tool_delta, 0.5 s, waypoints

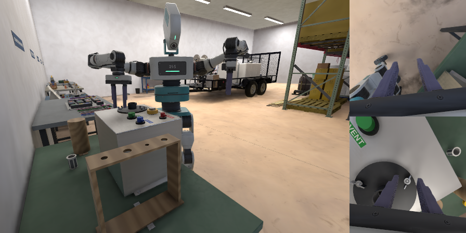R -311 193 887, -4 100 -9, -100 -3 10, 45. L 308 133 941, 0 100 0, -22 0 -98, 47. Base. Camera 522, 0 28 96, 100 2 0

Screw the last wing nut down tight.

R500500498504490469500 L500500499500500499500 B500500500
